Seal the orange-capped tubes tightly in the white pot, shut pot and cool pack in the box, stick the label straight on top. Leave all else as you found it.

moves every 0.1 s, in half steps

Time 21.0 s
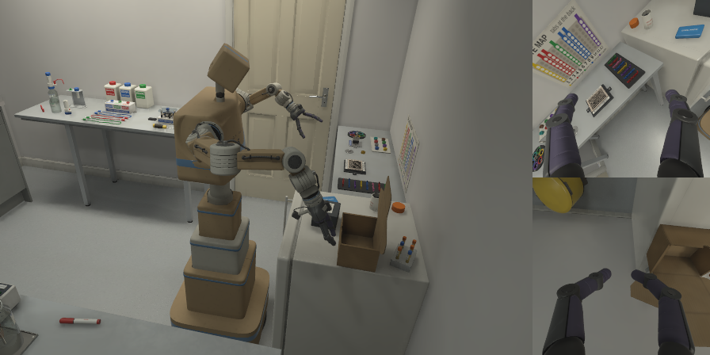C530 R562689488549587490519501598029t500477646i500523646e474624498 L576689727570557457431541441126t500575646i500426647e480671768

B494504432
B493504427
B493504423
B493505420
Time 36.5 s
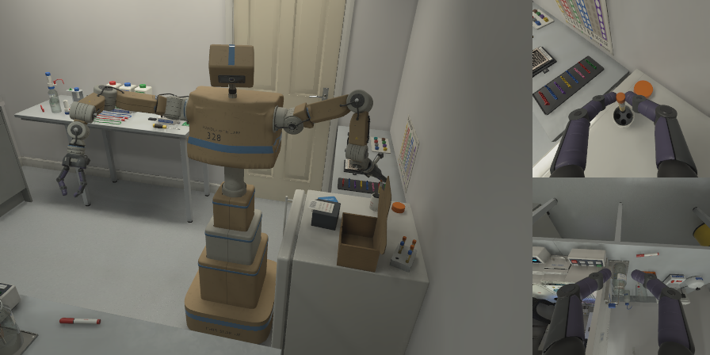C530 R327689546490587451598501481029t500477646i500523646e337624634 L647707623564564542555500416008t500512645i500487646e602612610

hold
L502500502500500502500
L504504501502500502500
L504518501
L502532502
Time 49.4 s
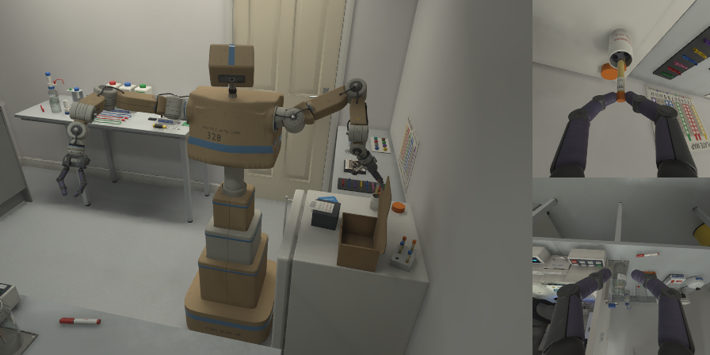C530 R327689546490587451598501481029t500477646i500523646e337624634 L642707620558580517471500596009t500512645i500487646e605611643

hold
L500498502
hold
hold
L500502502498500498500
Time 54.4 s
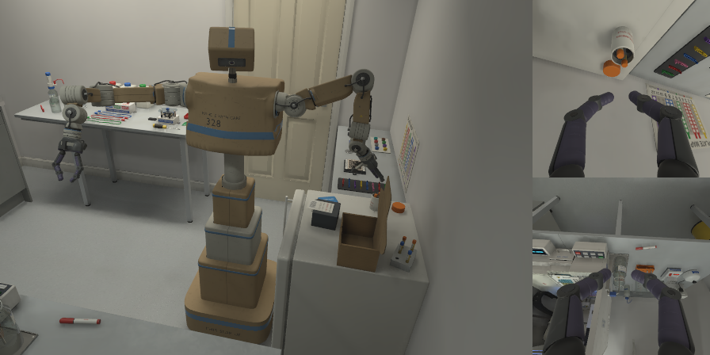C530 R327673546490587451598501480029t500477646i500523646e336621631 L642703619558580516472502596022t500519646i500481646e607597629

L516488477503524508500t500506500i500494500
L528480452509542515500t500505500
L537476435510560521500
L539482420504572522500
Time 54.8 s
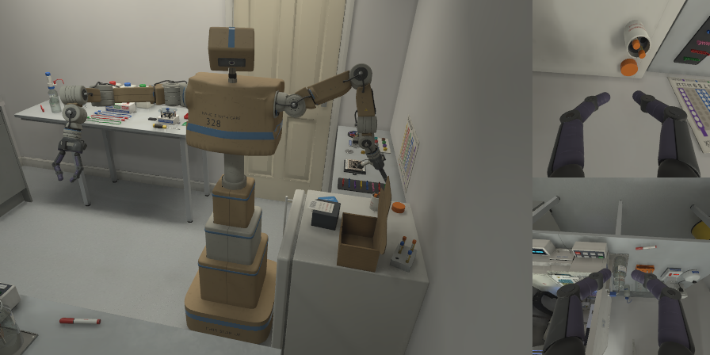C530 R327673546490587451598500480029t500477646i500523646e336621631 L648700608552585502505495600033t500525646i500476646e605593633

L538494414498578521500
L533510411487580520500
L525524412481578520500
L521528409478580512500
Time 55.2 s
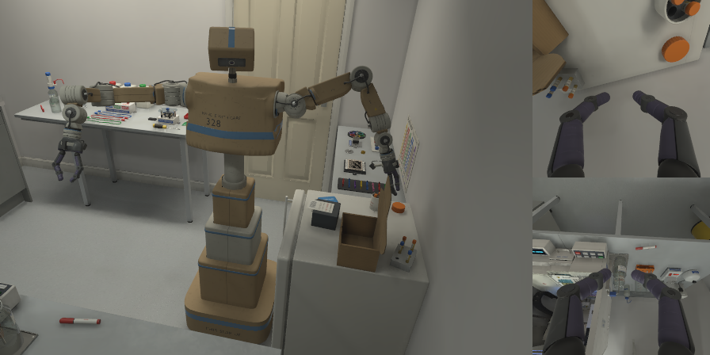C530 R327673546490587451598500480029t500477646i500523646e336621631 L653703589532590471556506582033t500525646i500475646e606595637

L516530404478582504500
L507528399480584491500
L500528396482582481500
L494530395484576478500
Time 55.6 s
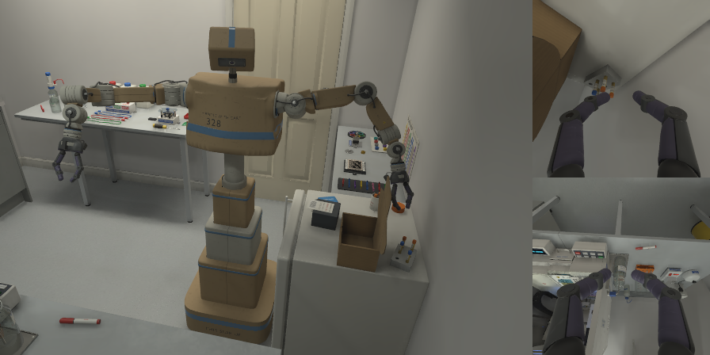C530 R327673546490587451598501480029t500477646i500523646e336621631 L654709567513584447593509537033t500525646i500475646e611609631

L491534400488564480500
L485538405491552485500
L485536417494538491500
L487528439497526494500
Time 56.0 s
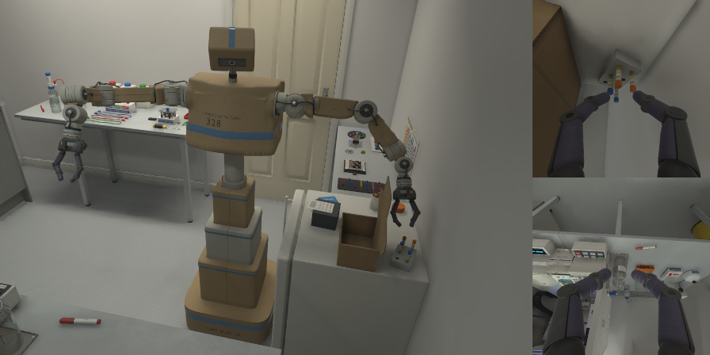C530 R327673546490587451598501480029t500477646i500523646e336621631 L652717548500580440600501503033t500525646i500475646e612625620

L491516463497516496500
L495506485
L497502494500502498500
hold
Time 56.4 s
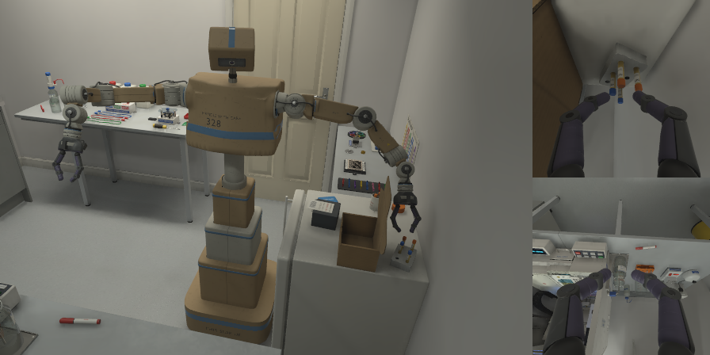C530 R327672546490587451598501480029t500477646i500523646e336621631 L651719544498580440600500497033t500525646i500475646e611631616

hold
hold
L500502500t500495500i500504500
L500510498
L497522494t500495500i500504500
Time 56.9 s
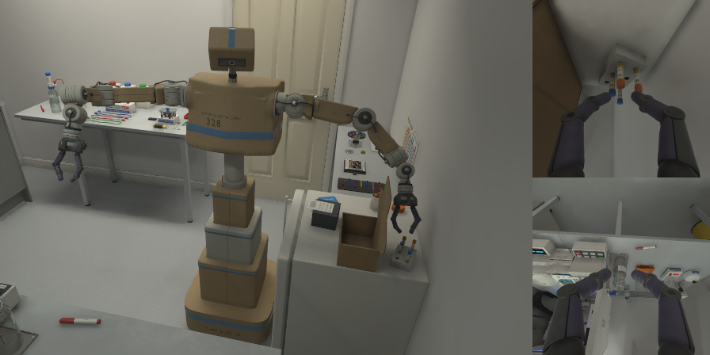C530 R327673546490587451598501480029t500477646i500523646e336621631 L651720544499580440600500498027t500522646i500478646e611632615

L496528490t500495500i500504500
L499526492t500495500i500504500
L499518496t500495500i500504500
L500506498t500495500i500504500
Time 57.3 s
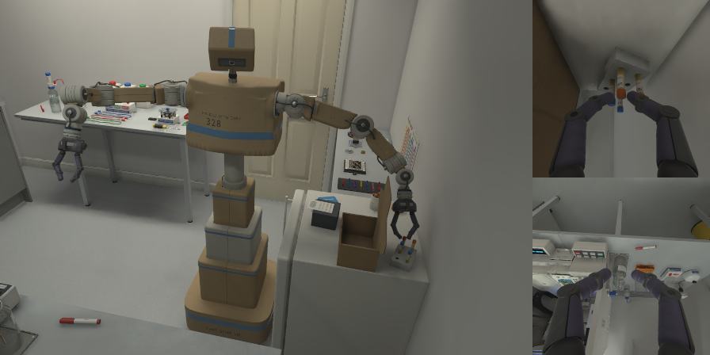C530 R327673546490587451598501480029t500477646i500523646e336621631 L651726542498580440600500498017t500516646i500482646e609639612

Lt500495500i500504500
Lt500495500i500504500
Lt500498499i500503499
Lt500493496i500512495
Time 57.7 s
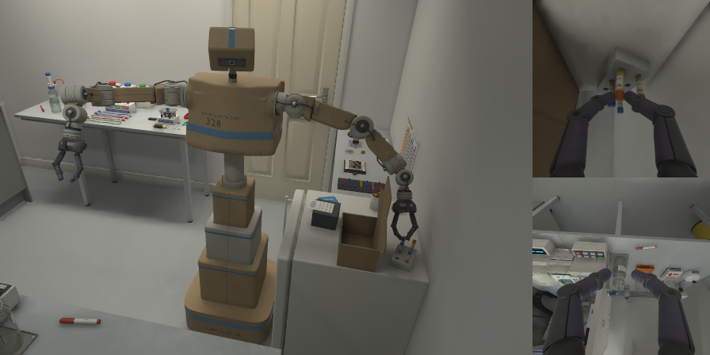C530 R327673546490587451598501480029t500477646i500523646e336621631 L651726541499580440600500498011t500512646i500484647e609639612

Lt500488494i500520491
Lt500486493i500521490
hold
L499492504t500486494
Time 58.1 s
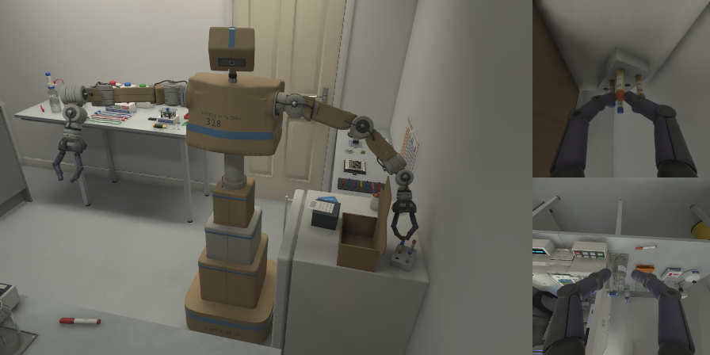C530 R327673546490587451598501480029t500477646i500523646e336621631 L651726541499580440600500498008t500511645i500486646e609639612

L499482504
L498462502
L500442502
L501422508500498500500
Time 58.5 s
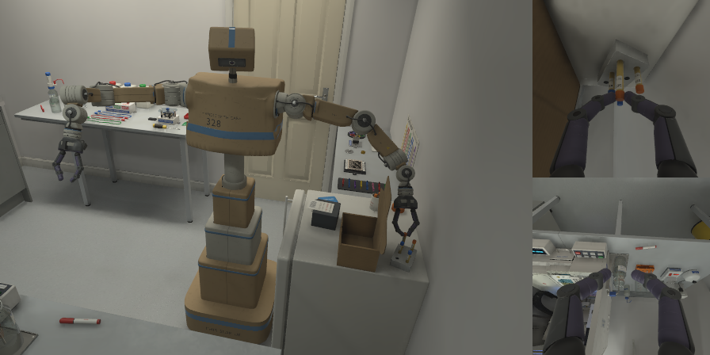C530 R327673546490587451598501480029t500477646i500523646e336621631 L651721541499580440600500498008t500511645i500486646e610633614

L505416515500494502500
L514428534504482501500
L526456554509468503500
L534482577513454502500
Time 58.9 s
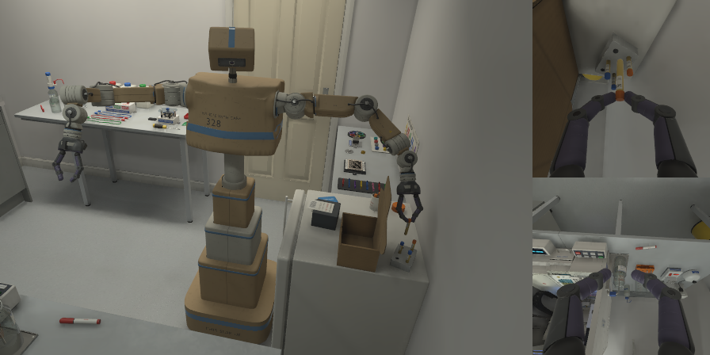C530 R327673546490587451598501480029t500477646i500523646e336621631 L654707547506581442599500510008t500511645i500486646e612620622

L536496591516444501500
L523494595518440497500e497460541
L504482595517438493500
L489472599515436491500
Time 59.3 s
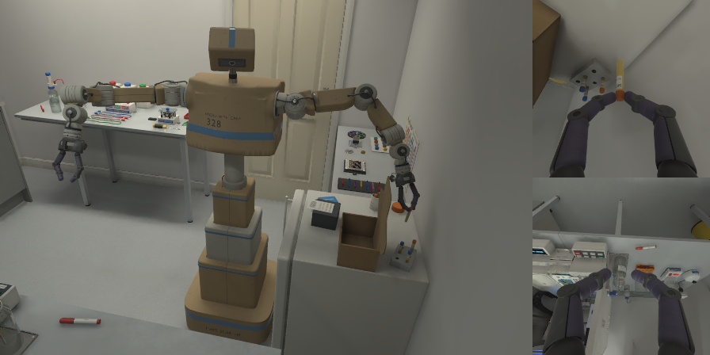C530 R327673546490587451598501480029t500477646i500523646e336621631 L660706567529587459586495550008t500511645i500486646e612611631

L479472601510436490500
L480484607503436491500
L483496609493438495500
L485504610487440496500
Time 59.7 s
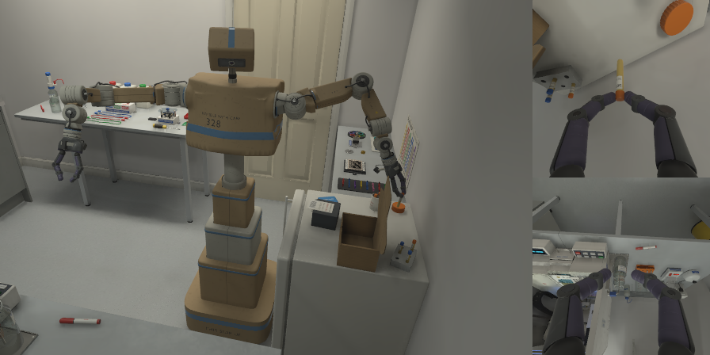C530 R327673546490587451598501480029t500477646i500523646e336621631 L657702588547585478556490582008t500511645i500486646e609603641

L483506611487438496500
L472502606487438496500
L460498596489442494500
L455502581491450494500
